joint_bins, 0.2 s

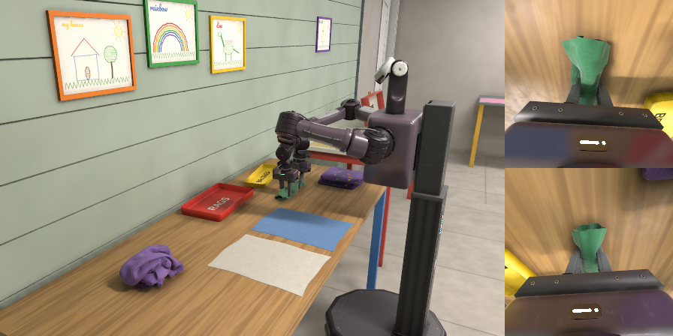R joints 97 30 -106 95 -68 9 66, 494 -79 796, 0 15 -99, -100 0 0, 26. L joints 105 20 -117 94 -59 15 74, 494 36 795, 0 -16 -99, 100 0 0, 26. Torso joints 614. Base. Camera -280 1641 1486, 49 -82 -31, -86 -51 0

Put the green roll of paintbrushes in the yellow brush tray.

128 128 128 128 128 128 128 56 128 128 128 128 128 129 128 54 128 128 128 128
